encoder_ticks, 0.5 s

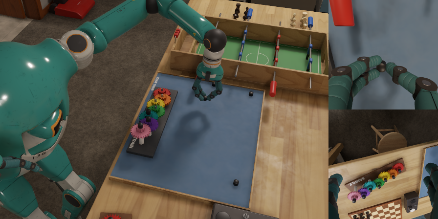R joints 125 110 -53 133 130 -91 -38, 333 -250 251, 16 23 -96, -17 96 20, 126, tips 0 -75 146, 12 74 147, -12 74 147. L joints 90 102 -62 100 -77 87 35, 465 452 69, -4 -1 -100, 97 22 -4, 6, tips 0 12 146, 12 -11 147, -12 -12 146. Torso joints 362. Base. Camera 855 -462 952, -38 61 -70, 85 53 0
3467,3302,1442,3565,3527,1009,1617,126,0,-75,146,12,74,147,-12,74,147,3072,3214,1338,3185,1176,3035,2441,6,0,12,146,12,-11,147,-12,-12,146,362,0,0,2048

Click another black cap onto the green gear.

3467,3302,1442,3565,3527,1009,1617,126,0,-75,146,12,74,147,-12,74,147,3109,3264,1405,3431,1233,3065,2682,0,0,8,144,12,-6,145,-12,-9,145,362,0,0,2048
